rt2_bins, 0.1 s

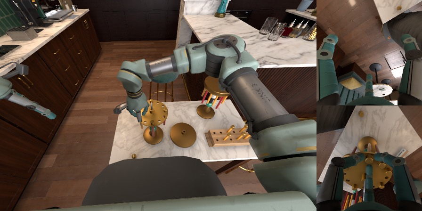R 441 69 287, 0 0 -100, 99 16 0, 27, tips 0 -21 146, 19 10 146, -18 11 146. L 334 400 460, 0 0 -100, 0 -100 0, 142, tips 0 82 147, 71 -41 147, -71 -41 147. Base. Camera 103 -1 760, 64 -4 -76, -6 -100 0

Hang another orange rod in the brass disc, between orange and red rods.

0 128 126 145 128 128 128 206 128 128 128 128 128 128 128 128 128 128 128 128 128 128 128 0 128 128 128 128 128 128 128 128 128 128 128 128
